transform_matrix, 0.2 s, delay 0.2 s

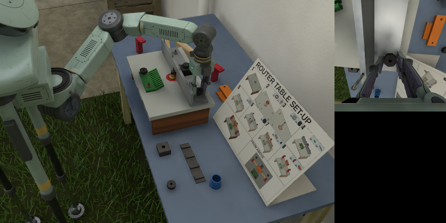R 762 9 167, 0 0 -100, 99 10 0, 32. Base. Camera 344 -894 1030, 21 67 -71, 96 -29 1
matrix: -0.104 0.995 -0.001 0.762 0.995 0.104 0.000 0.009 0.000 -0.001 -1.000 0.167; gripper: 0.032
base: 0.000 0.000 0.000

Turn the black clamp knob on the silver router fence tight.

matrix: 0.683 0.731 0.000 0.762 0.731 -0.683 0.001 0.009 0.001 -0.001 -1.000 0.167; gripper: 0.026
